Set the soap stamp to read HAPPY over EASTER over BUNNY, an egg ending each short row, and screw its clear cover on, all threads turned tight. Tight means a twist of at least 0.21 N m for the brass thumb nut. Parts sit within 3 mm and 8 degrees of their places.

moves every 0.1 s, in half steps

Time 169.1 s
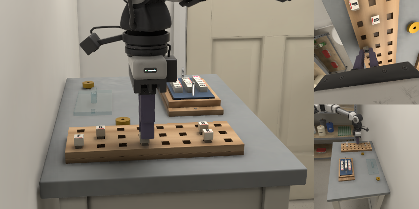C517 R492566430500600500487500599015e572499388

hold
R500484500
R500456500500498500500
R505432520500486500500
R514426559500468500500
R520444597500452500500
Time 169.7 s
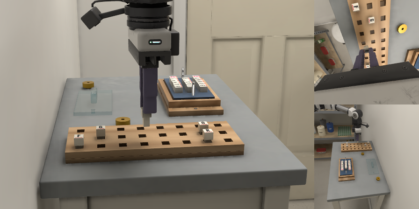C517 R494555435500600500477500597015e572493389

R525470619500442500500
R527492629502434500500
R529500631502428500500
R529500631502426500500
R527500629502426500500
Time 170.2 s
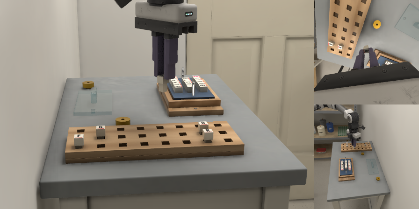C517 R501551467500600499427500569015e559486398

R527500627502424500500
R529500629502424500500
R529500631502428498500
R529500633502434498500
R527502623502442500500
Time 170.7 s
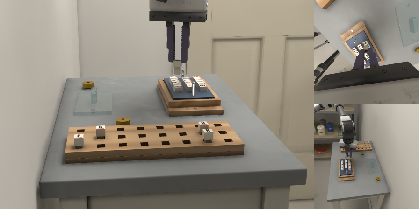C517 R508551500501600500401501513015e542479418

R524508607502452500500
R517520575500468500500
R509532538500484500500
R502532510
hold
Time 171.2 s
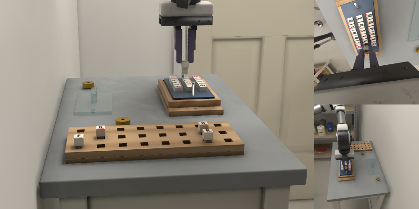C517 R512556516500600500401500488015e534479431

R500504498
hold
hold
R500512500
R500524500
